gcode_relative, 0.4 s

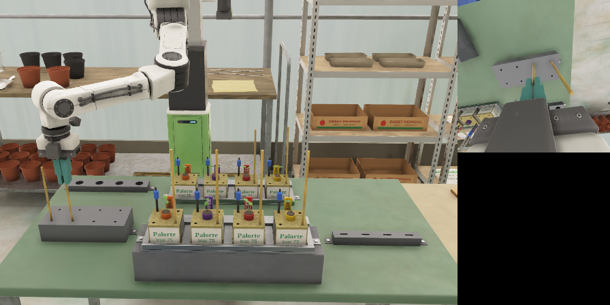R 876 -214 192, 0 0 -100, 1 -100 0, 6. Base. Camera 1903 263 738, -91 -3 -41, -4 100 0

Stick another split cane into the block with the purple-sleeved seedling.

G91 G1 X-0.5 Y-0.3 Z12.1 A0.0 B0.0 C0.0 S0.0
